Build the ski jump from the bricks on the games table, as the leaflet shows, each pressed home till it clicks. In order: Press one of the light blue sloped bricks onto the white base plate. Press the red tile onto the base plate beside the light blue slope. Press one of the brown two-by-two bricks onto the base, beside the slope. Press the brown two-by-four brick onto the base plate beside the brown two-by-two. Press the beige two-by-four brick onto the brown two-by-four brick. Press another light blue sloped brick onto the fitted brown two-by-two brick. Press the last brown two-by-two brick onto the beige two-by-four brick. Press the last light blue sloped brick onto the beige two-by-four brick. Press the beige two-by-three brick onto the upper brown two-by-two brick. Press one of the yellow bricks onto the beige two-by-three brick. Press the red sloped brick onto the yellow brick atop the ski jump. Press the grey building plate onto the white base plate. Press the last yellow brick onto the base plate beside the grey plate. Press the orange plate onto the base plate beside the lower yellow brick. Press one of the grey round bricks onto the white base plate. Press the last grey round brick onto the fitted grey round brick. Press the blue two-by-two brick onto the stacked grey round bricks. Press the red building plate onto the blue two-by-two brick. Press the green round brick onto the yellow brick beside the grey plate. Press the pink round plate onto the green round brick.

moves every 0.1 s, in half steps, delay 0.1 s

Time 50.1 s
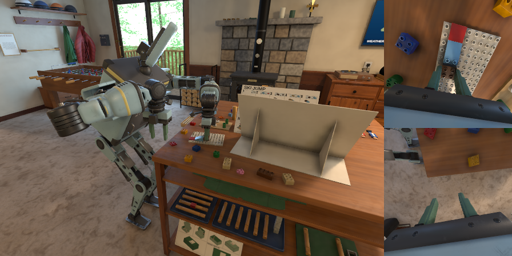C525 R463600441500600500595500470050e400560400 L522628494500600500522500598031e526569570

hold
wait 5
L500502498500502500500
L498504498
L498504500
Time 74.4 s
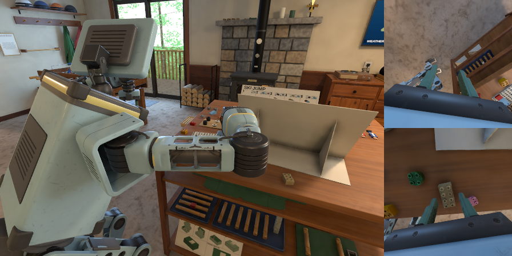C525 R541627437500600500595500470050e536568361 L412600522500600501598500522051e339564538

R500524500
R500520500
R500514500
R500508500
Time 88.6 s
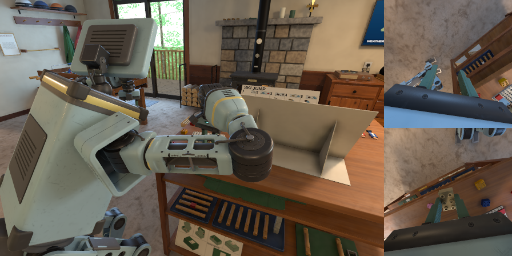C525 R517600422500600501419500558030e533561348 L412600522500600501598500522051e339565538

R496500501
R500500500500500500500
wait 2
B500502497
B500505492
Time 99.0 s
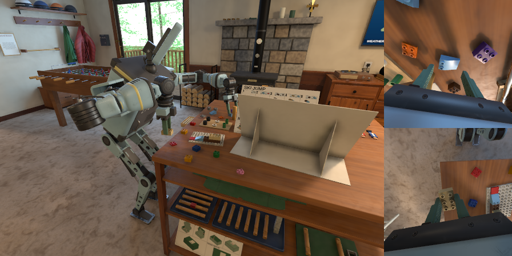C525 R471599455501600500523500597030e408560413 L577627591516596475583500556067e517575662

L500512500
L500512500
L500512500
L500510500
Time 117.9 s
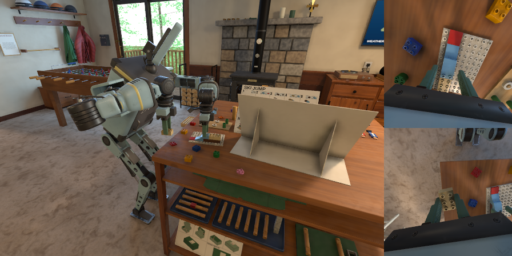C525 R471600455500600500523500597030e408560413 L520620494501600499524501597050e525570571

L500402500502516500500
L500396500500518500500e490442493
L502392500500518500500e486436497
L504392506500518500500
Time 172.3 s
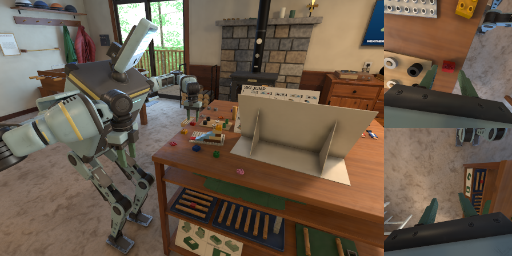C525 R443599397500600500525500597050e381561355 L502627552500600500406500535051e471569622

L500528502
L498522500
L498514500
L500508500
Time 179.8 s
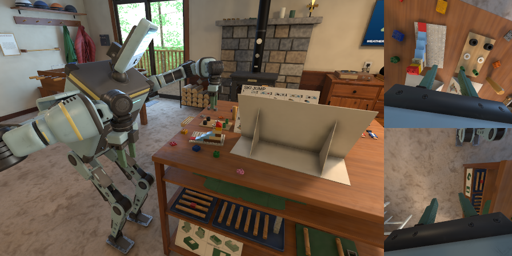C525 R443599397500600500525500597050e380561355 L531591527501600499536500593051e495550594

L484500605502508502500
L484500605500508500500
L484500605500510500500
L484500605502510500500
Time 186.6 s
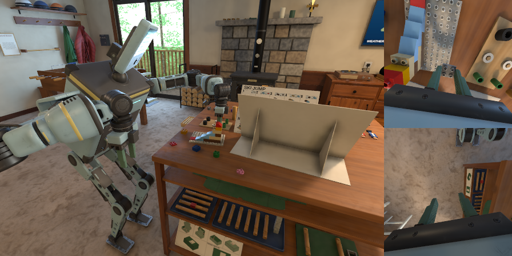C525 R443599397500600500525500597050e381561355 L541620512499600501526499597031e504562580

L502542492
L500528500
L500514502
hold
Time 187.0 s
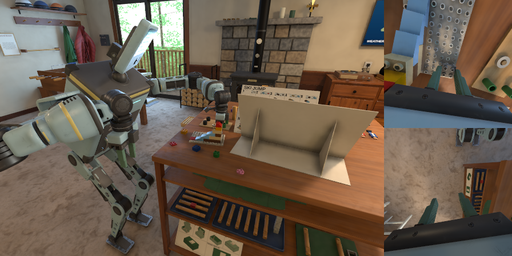C525 R443599397500600500525500597050e381561355 L542628510500600500523500597031e505565577

L500500500
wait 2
L500506502
L500510504500498500500
hold
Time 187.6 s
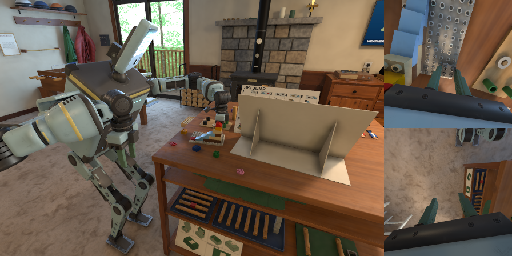C525 R443599397500600500525500597050e381561355 L542628510500600500523500597031e505566577

hold
hold
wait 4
L502502500
hold
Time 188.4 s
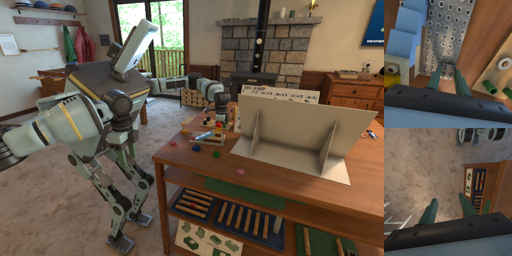C525 R443599397500600500525500597050e381561355 L542629510500600500522500597031e505566577

L500504500500502500500
L500506500
L500510500
L500512500
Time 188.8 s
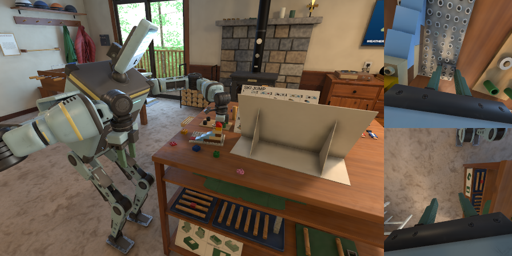C525 R443599397500600500525500597050e381561355 L542630510500600500523500597031e505567577

L500514500
L500518500
hold
hold
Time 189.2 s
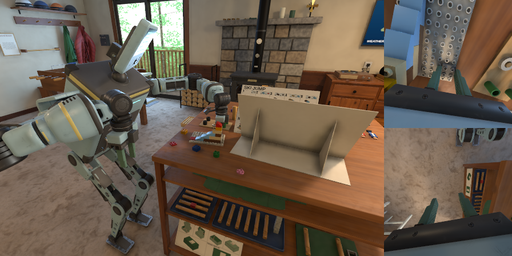C525 R443599397500600500525500597050e381561355 L542631510501600500523500597031e505567577

L500508500
L500502500502500502510
L500500500502500502508
hold
hold
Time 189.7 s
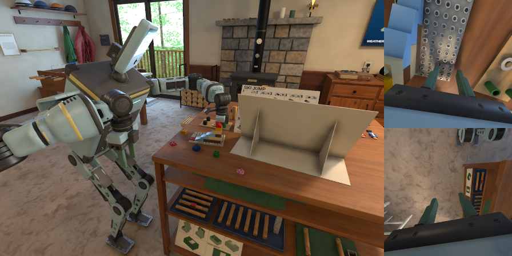C525 R443599397500600500525500597050e381561355 L542631510500600500523500597039e505567577

L500498500
L502492500
L502484500
L502488500
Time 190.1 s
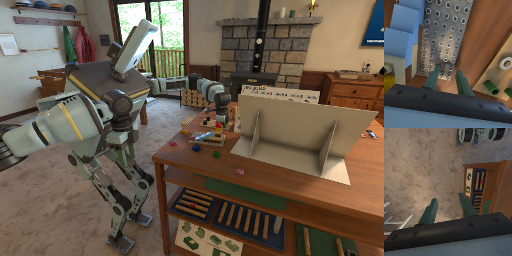C525 R443599397500600500525500597050e381561355 L542630510500600500523500597039e505567577

hold
L500500500498500500500
L500500500498500500473
hold
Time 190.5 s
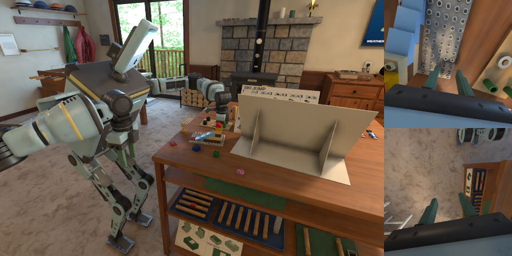C525 R443599397500600500525500597050e381561355 L542628510500600500523500597039e505566577

hold
hold
hold
L500508500
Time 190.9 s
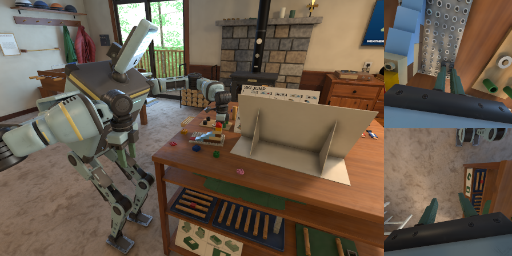C525 R443599397500600500525500597050e381561355 L542628510500600500523501597012e505566577

L500516500
L500520500
L500524500
hold
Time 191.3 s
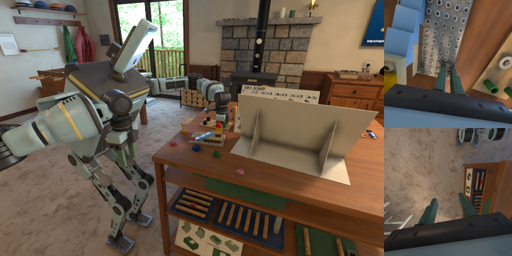C525 R443599397500600500525500597050e381561355 L542629510500600499523501597012e505567577

L500526500
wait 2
L500518500e500496498
L500508500e500494498
L500498500
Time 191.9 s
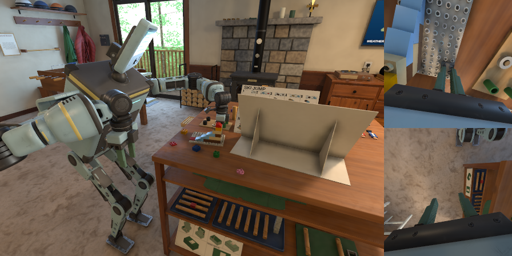C525 R443599397500600500525500597050e381561355 L543629510500600499523501597012e505566577

L500488500500500500538
L500478500
L498472502
L496472502
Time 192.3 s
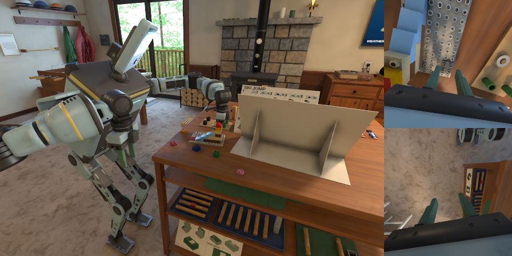C525 R443599397500600500525500597050e381561355 L542626510500600499523501597043e505565577

L488472501500502500500
L464468506502506500500
L439466512500510500500
L417474519500512500500e479484545
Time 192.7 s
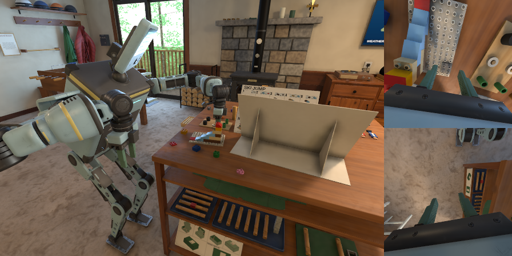C525 R443599397500600500525500597050e381561355 L535618512500600500527500596050e503562582

L405484521500512500500e479490547
L399492520500512502500e479496543
L401494520500512502500e480496541
L401500522502512502500e482498535
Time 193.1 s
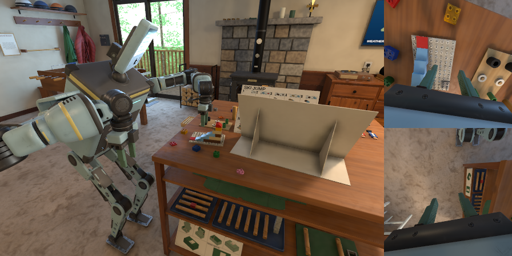C525 R443599397500600500525500597050e381561355 L516616515500600499535500594050e500560589

L401502520500510502500e484502527
L407510519500510502500e487504523
L417520517500510502500e489504517
L439532512500508502500e496514508
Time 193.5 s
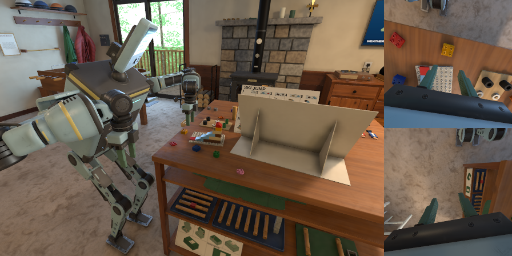C525 R443599397500600500525500597050e380561355 L496617519500600500543500590050e496560596

L466536506500506502500e500514504
L486534501e504514498
L496526500500502500500e502514498
L500514500
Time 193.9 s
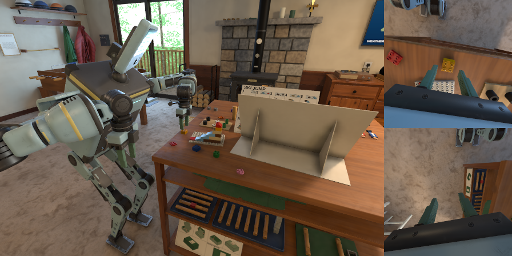C525 R443599397500600500525500597050e381561355 L489625521500600500546500589050e496564597

hold
hold
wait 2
L498506500500498500500
L498514500502496500500
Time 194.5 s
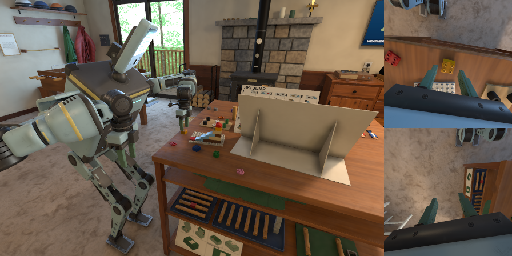C525 R443599397500600500525500597050e381561355 L489626521500600500546500589050e496564597

L498522500
L500526498
L500522500
L500514502
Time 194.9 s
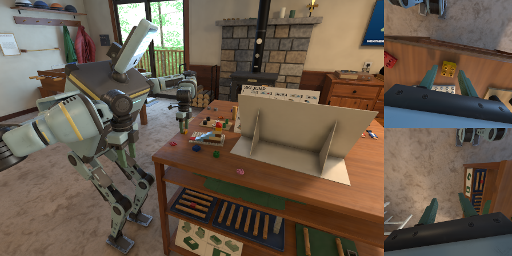C525 R443599397500600500525500597050e381561355 L489631520500600501545500590050e497567596

L500506500
hold
hold
L500500500500500500460
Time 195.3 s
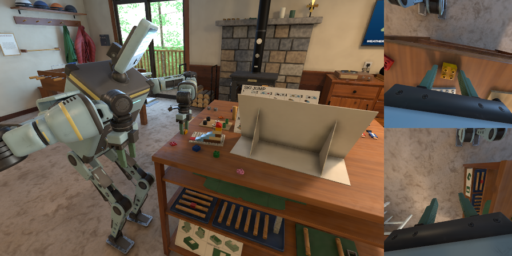C525 R443599397500600500525500597050e381561355 L489632521500600501545500590050e497567596

L500500500500500500460
L500500500500500500460
L500500500500500500469
hold
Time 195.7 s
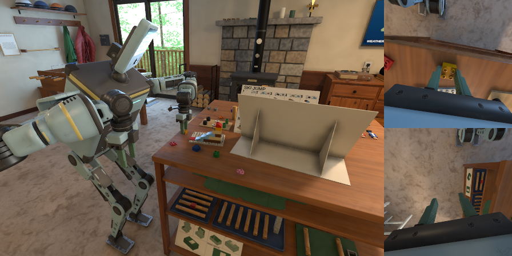C525 R443599397500600500525500597050e381561355 L489632520500600501545500590031e497567596

hold
L500488500
L504474500
L518460497500496500500
L538452494500492500500
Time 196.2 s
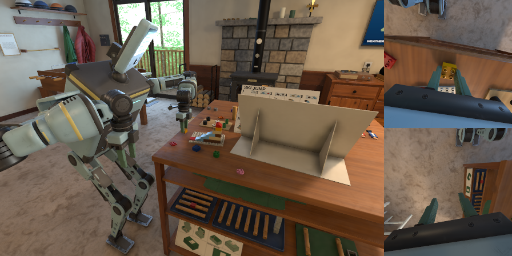C525 R443599397500600500525500597050e381561355 L489629521500600500545500590031e496566596

L563458488500490500500e502478492
L583470485500488500500e507482482
L591480483500488500500e511490477
L593486481500488500500e513492475
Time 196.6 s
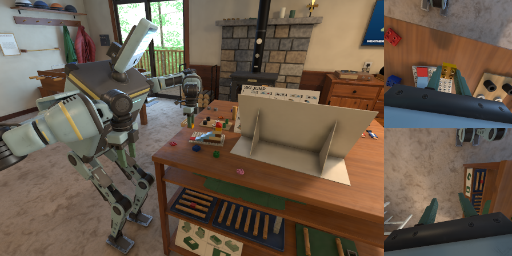C525 R443599397500600500525500597050e381561355 L502620518500600500538500593031e497562595

L595490481500488500500
L593494481500488500500
L587504483500488498500
L575516486500490498500
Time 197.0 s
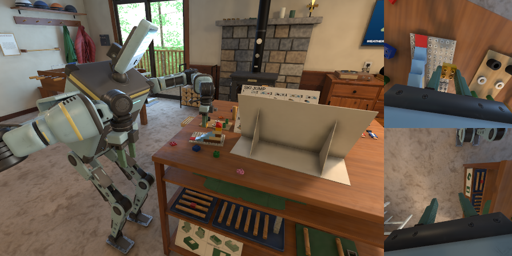C525 R443599397500600500525500597050e381561355 L525618514498600500528500596031e501561586

L551528491500492498500
L526536494498494498500
L508534496
L502524498
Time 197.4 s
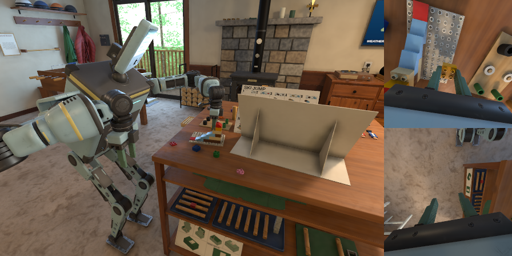C525 R443599397500600500525500597050e381561355 L534623513499600500523500597031e503564583

L500512500
hold
hold
hold
hold
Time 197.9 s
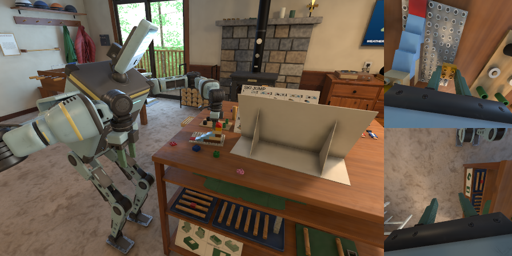C525 R443599397500600500525500597050e381561355 L534626512499600499523501597031e503565583

L498502496e502492492
L496502492500502500500
hold
L498502498
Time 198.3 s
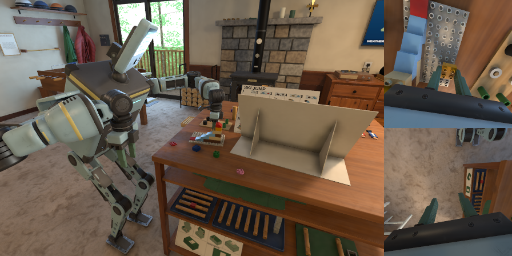C525 R443599397500600500525500597050e381561355 L534626511499600500524501597031e503564582

L500506500
L502510500
L502508500
L502504498
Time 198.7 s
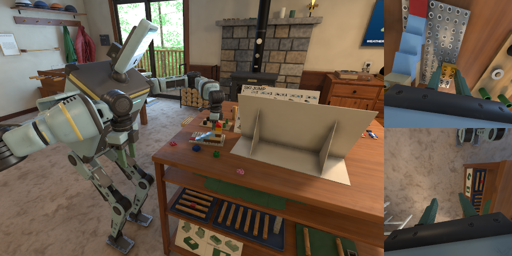C525 R443599397500600500525500597050e381561355 L534628511499600499524501597031e504565581

hold
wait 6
L502500500
hold
L500502500
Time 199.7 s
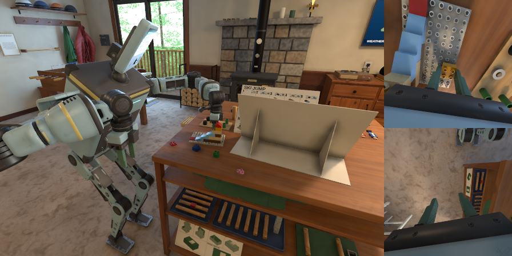C525 R443599397500600500525500597050e381561355 L534628511499600499524501597031e504565581

L500506500
L500512502
L500516500
L500518500
